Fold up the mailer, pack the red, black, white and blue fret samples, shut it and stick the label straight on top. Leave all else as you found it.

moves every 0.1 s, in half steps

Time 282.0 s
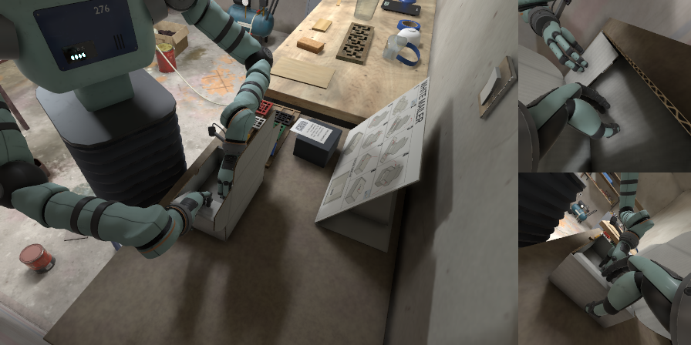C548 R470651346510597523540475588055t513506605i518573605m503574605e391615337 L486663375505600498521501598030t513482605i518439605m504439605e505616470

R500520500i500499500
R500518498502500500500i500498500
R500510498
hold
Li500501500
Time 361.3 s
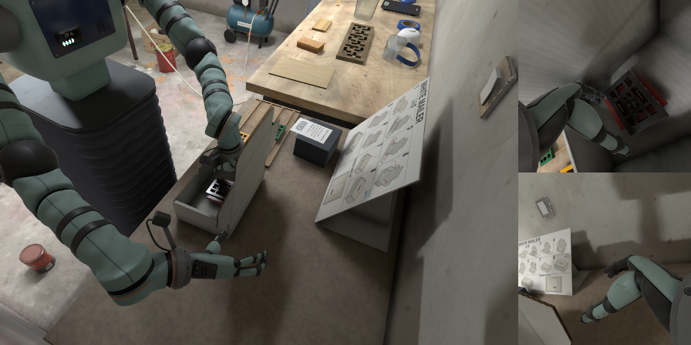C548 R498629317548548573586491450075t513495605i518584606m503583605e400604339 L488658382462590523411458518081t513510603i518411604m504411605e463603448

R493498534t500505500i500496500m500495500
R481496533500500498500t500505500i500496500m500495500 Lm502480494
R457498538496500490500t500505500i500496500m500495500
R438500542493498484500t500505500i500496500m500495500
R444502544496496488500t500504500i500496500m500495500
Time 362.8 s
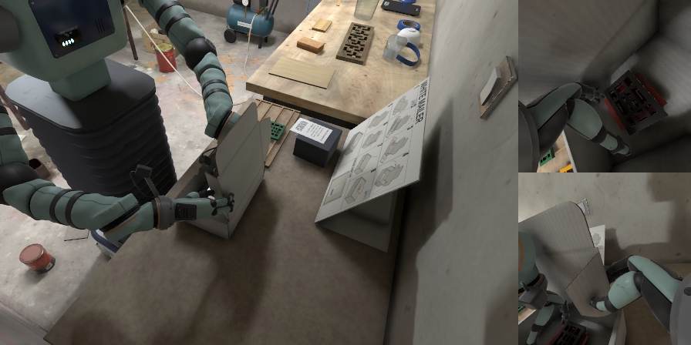C548 R484630347543549576590482460031t511518604i517564606m504561605e378626347 L488658382462590523411458518081t513510603i518411604m503410605e463603448

R521498517t501498500i500494500m500501500 Li500505501
R518498511i500494500m500502500 Li500499501
R518498509i500494500 Li500497500m502482496
R516500505t502505499i500497499m500498499 Li500496499
R514500503t502510499i500497499m500496499
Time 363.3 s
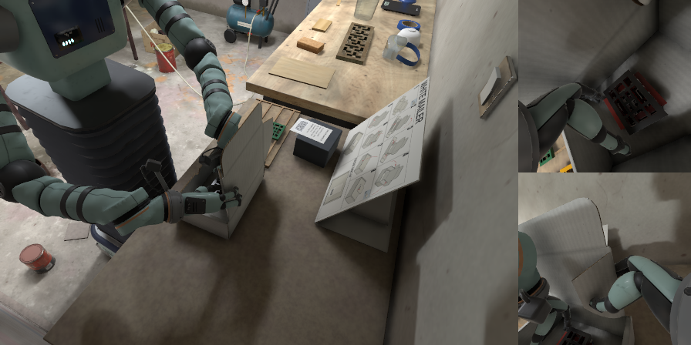C548 R488629350543549576590482460029t512517604i517557606m504561605e381626348 L488658382462590523411457518081t513510603i518413605m503410605e463603448

R512500502i500499499 Li500497499
R510498502i500497499 Li500497499
R508498502t500507499i500495499m500498500
Rt500507499i500494499m500497500
R506500500i500494499
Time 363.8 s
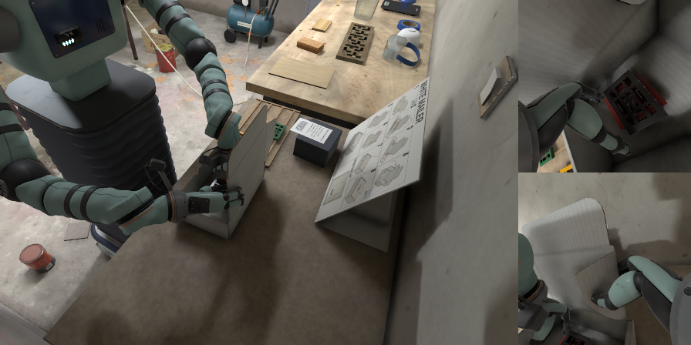C548 R490629350543549576590482460019t512524604i517556605m504556605e382625348 L488658382462590523411457518081t513510603i518412605m503410605e463603448

Rt500507499i500494499m500497500 Lm502483497
Ri500494499
R506500500t500507498i500494499m500498500 Li501498499
Ri500494499m500498500 Li500499500
Rt500507498m500498500
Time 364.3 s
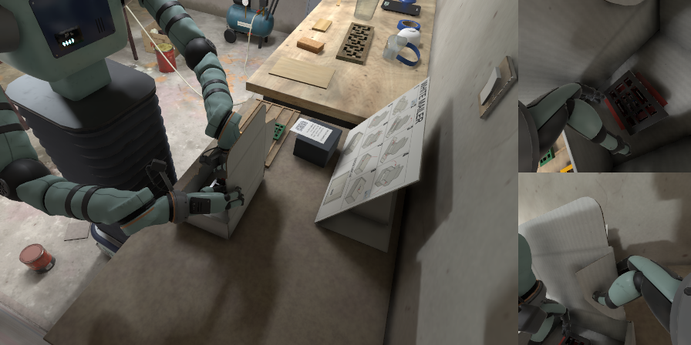C548 R490629349543548576590482460012t513528603i517552605m504553604e383625348 L488658382462590523411458518081t513510603i518411604m504411605e463603448

Ri500495499
Rm500498500
Ri500495499
Rt500505499i500495499 Li500501500
Rm500499500
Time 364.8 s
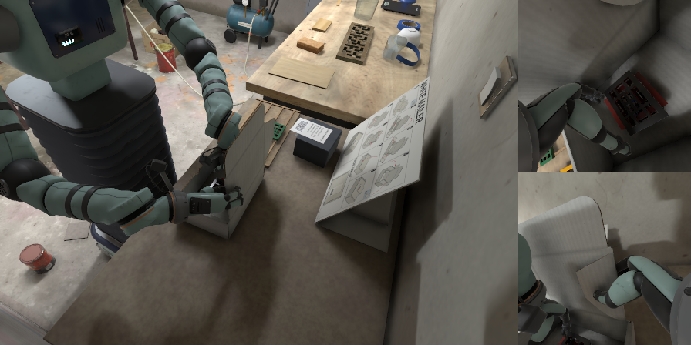C548 R490629349543548576590482460008t513529603i518550605m504550605e383625348 L488658382462590523411458518081t513510603i518411604m504410605e463603448

Rt500506499i500495499
Ri500495498m500498499
Ri500494498
Rt499506498
R506500502m500499500
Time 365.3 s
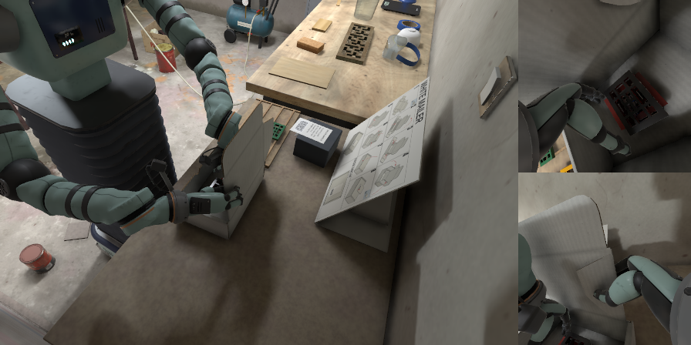C548 R490629349543549576590482460005t512531603i518548604m504549604e383625348 L488658382462590523411458518081t513510603i518411604m504410605e463603448

hold
hold
Rm500499500
Rt500508497i499494498m500498499 Lm501482496
Rt500510497i499493498
Rt500511496i499492497m500497499
hold
hold
Ri500492497m500497499
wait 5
Lm502482495
hold
hold
hold
hold
Lm502483496
hold
hold
Rm500496498
hold
hold
Li500501500
Li500503500
Li500504501
hold
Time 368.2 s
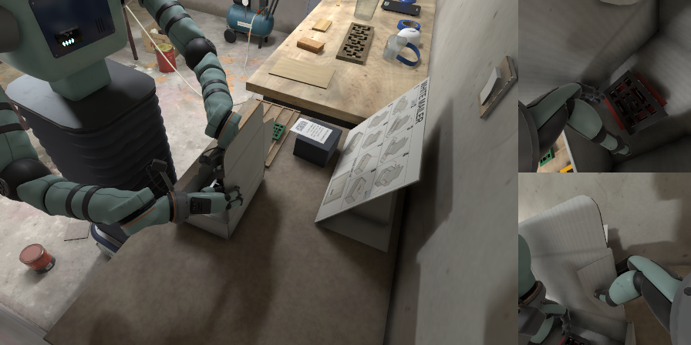C548 R491629349543549576590482460003t512531603i518547604m503547604e383625348 L488658382462590523411458518081t513510603i518414604m503410605e463603448

Li500498500
Li500497500
hold
Li500498499
hold
hold
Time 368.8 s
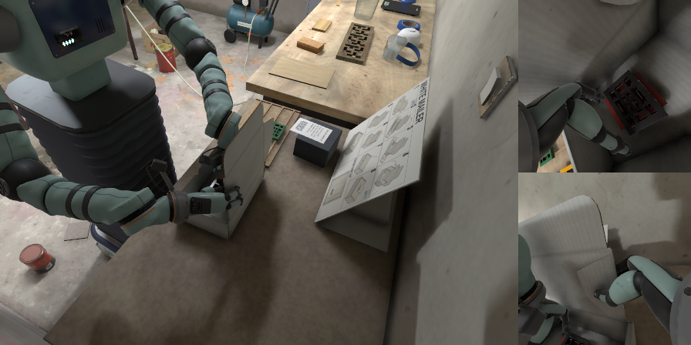C548 R491629349543549576590482460003t512531603i518547604m503547604e383625348 L488658382462590523411457518081t513510603i518413605m503410605e463603448

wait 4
Ri499493498m501495498 Li500497499
Lm502483497
hold
Rt500513496i500491497m500495497
Rt499510496i500493497
Rt500513496i500492497 Lm502483496
Rt500515494i499491496m500494497
Rt500513495i500492497m500495497
Rt500514495
Rt501516494i500490496m501494497
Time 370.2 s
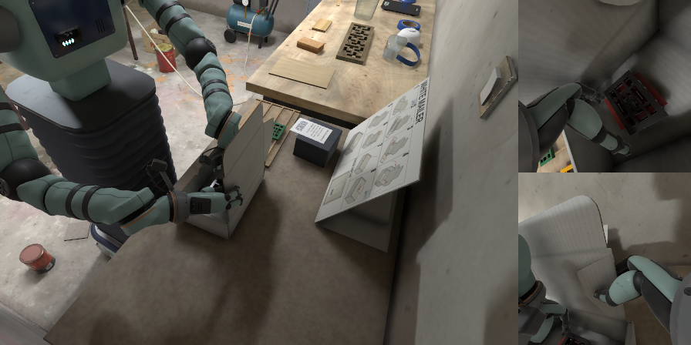C548 R491629349543548576590482460003t512531604i518547605m504546603e383625348 L488658382462590523411458518081t513510603i517412605m503410605e463603448

Rt501517493
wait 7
Lm502483495
hold
hold
Lm502483496
hold
hold
hold
hold
Li501498500m502483497
hold
hold
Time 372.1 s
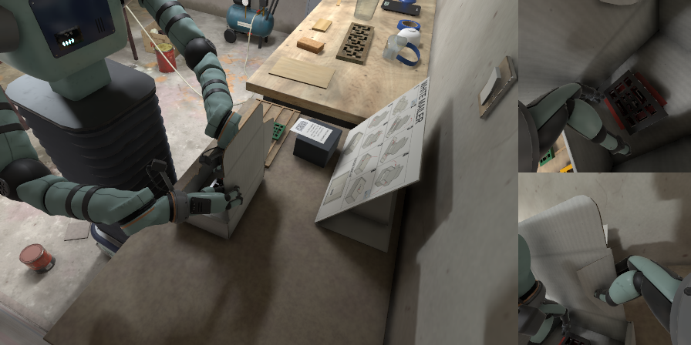C548 R491629349543549576590483460002t512532604i518547605m504546604e383625348 L488658382462590523411458518081t513510603i518411604m504410605e463603448

Rm500493496
hold
hold
Rt501514494i499491496m500494496
Rt500510496i499494497m500495497
Ri499494498 Lm502484496
Li500498499
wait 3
Li500499499m502484497
Li500501500
Li500502500
Li500504501m501484497
Li500503502
Li500499501
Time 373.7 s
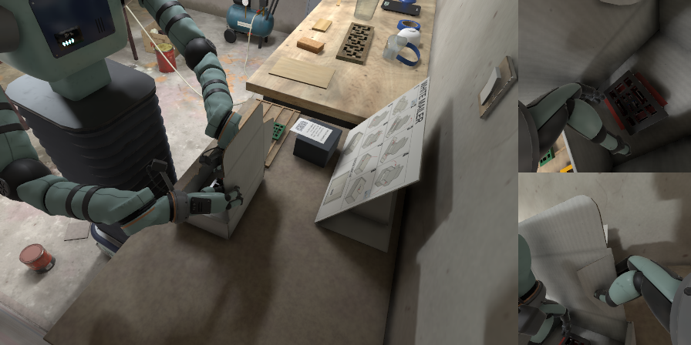C548 R491629349543548576590482460003t512531603i517547605m504546603e383625348 L488658382462590523411458518081t513510603i518413604m503410605e463603448

Li500498500
Li500497499
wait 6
Rt500510497m500496498 L498518508t500497501i500501500m501486498
Rt500505499i500497499m500498499 L500506510502500508500t500495502i500502501m500497500
R504500500498500502500t500500499i500501500m500501500 L502492510502502506500t500490503i500504501m500501501
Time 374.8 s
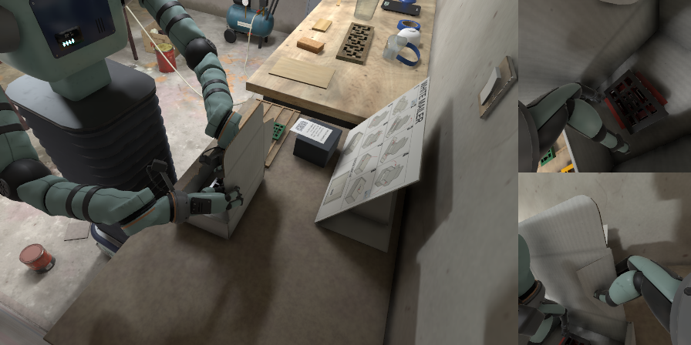C548 R491629349543549576590483460004t512530604i518547605m503547603e383625348 L488658383462589524412457518081t513508604i518415605m504410606e464603448

R504500500500500506500t500499500 L500478510t500485503i500506502m499505501
R500498500504500510500t499498500i500502500m500502500 L496460508t500478502i500512502m499509500
R492496498t499498500i500502500m500502500 L488450506500502502500t500474500i500515502m500510500
R484498499500500502500t499497500i500503500m500503500 L482448507t500482499i500511501
R482498493t500491500i500510500m500511501 L478452509498502498500t500519498i500489498m500498500
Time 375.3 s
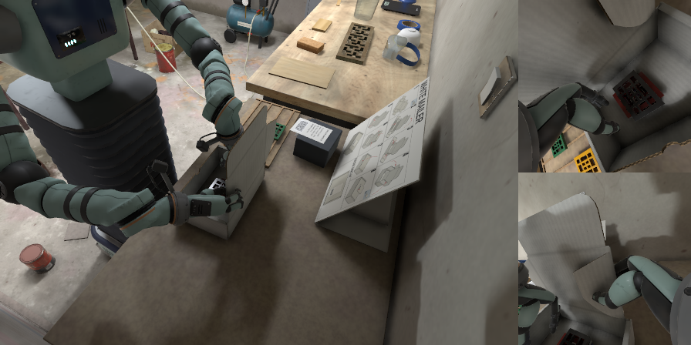C548 R490630348541549577591488460013t512526604i518552605m503551604e382624346 L486647384461589524412456520042t513479606i518430608m503420606e466603451

R483498485t500483500i500518499m500519501 L478456511496502494500m500495499e517498519
R485498477t501476499i500521499m500522500 L477464515494504488500e525494531
R487498472500502500500t501474498i500519500m500519500 L473472519491508484500e527496537
R485496471500506500500t501481499i500516500m500516500 L471478523489510480500e520506539
R483498467500510500500t500487500i500514500m500516501 L473484527487510478500
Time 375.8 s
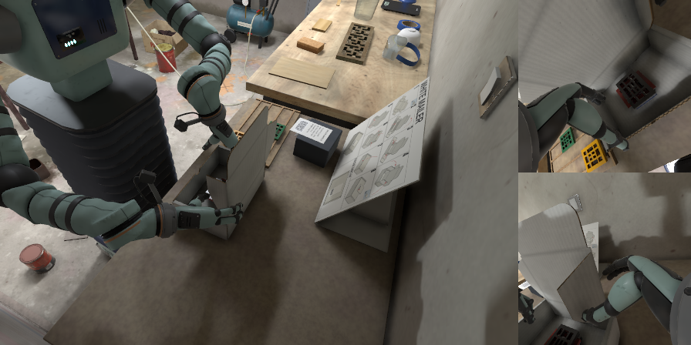C548 R486630340543549576589488457072t513495603i518580605m503580605e379623343 L480640388476596518408472529078t513505605i518415606m503415605e472604460

R481496463502512498500t500493500i500511499m500512500 L489486534481508483500
R479498465500510500500t500496500m500507500 L510488542476504489500
R471500485492504506500 L526490547474502495500
R462502505482500513500 L534492549472502499500
R451502516477498519500 L536492549472502501500
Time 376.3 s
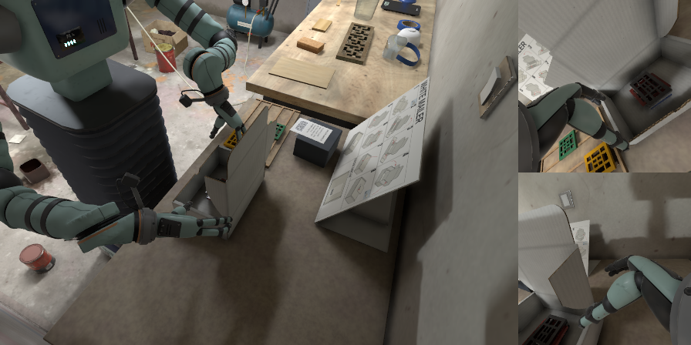C548 R478631335544558569588490453080t513490603i518589604m503589605e371623340 L485637399484599494408487537078t513506605i518415606m503415605e475610480

R443504520475496521500 L538490549472502501500
R439504522473496523500e455490480 L540490549470502501500
R439504520471496523500 L540492547470500503500
R443506522473494523500 L540494545470500503500
R447506524473494523500 L541492538470500503500
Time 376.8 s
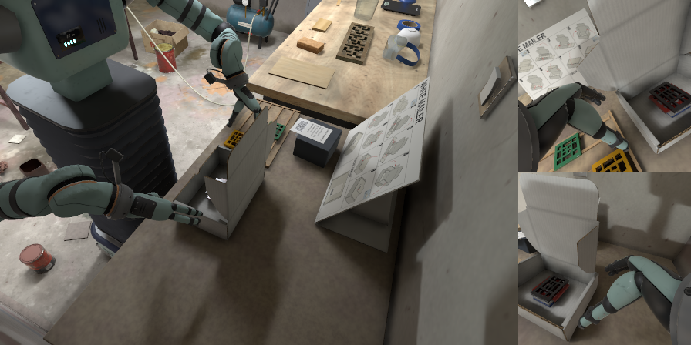C548 R461634340527581552591497458080t513490603i518589604m503589605e358620334 L497635410482593467408496540078t513506605i518415606m503415605e473613504

R461508527471496523500 L545492526470500503500
R479512533471496523500 L549492514470500505500
R493512538471496523500 L552490502470500505500
R502512540471496521500 L554490494470500505500
R506512542471498519500 L554490490468500507500
